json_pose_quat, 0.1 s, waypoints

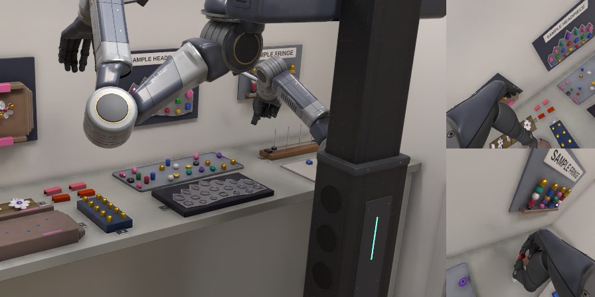R 477 -181 925, 20 10 -98, 64 -77 5, 2, tips 18 34 106, 18 57 108, 6 45 65, -10 41 58, -22 41 52. L 354 402 1149, 0 0 -100, -100 0 0, 96, tips 15 12 123, 21 -106 124, 4 -106 125, -13 -107 122, -28 -104 102. Base. Camera -941 947 1434, 77 -55 -31, -57 -82 6
{"right": {"position": [0.477, -0.181, 0.925], "rotation": [0.012, -0.934, -0.339, -0.111], "gripper": 0.002, "thumb": [0.018, 0.034, 0.106], "index": [0.018, 0.057, 0.108], "middle": [0.006, 0.045, 0.065], "ring": [-0.010, 0.041, 0.058], "little": [-0.022, 0.041, 0.052]}, "left": {"position": [0.354, 0.402, 1.149], "rotation": [0.002, 0.707, -0.707, 0.000], "gripper": 0.096, "thumb": [0.015, 0.012, 0.123], "index": [0.021, -0.106, 0.124], "middle": [0.004, -0.106, 0.125], "ring": [-0.013, -0.107, 0.122], "little": [-0.028, -0.104, 0.102]}, "base": [0.000, 0.000, 0.000]}

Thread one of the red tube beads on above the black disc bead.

{"right": {"position": [0.455, -0.234, 0.928], "rotation": [0.012, -0.931, -0.349, -0.109], "gripper": 0.000, "thumb": [0.018, 0.037, 0.104], "index": [0.020, 0.053, 0.106], "little": [-0.021, 0.041, 0.052]}, "left": {"rotation": [0.001, 0.707, -0.707, 0.000]}}
